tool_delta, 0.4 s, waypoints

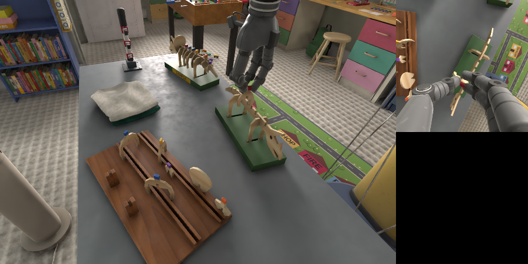R 138 290 515, 1 100 10, 75 -7 66, 2, tips 0 -14 176, 15 8 177, -15 13 178. Camera 500, 1 67 74, 100 -2 0

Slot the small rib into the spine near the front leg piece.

R474527533500501484498t500504498i500500500m500495499
